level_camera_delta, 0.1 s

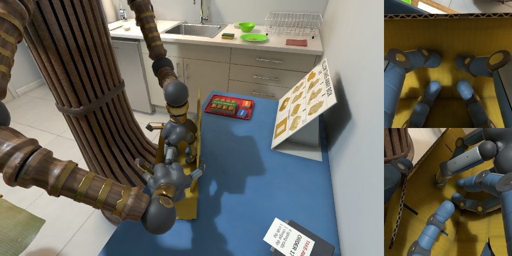R -81 570 503, 4 44 90, 100 -5 -2, 152, tips 0 -79 183, 45 0 179, 13 93 178, 0 0 167. L -62 607 593, 0 100 0, -70 0 72, 41, tips 0 29 179, 32 4 179, -1 -31 179, -32 2 179. Base. Camera 1408, -2 62 78, 100 3 0

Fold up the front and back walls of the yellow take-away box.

R500500500500500499485t500504500i501500500m502495500r500500500 L499505502500500500496t500502499i494489499m504507499r506493499 B500500500
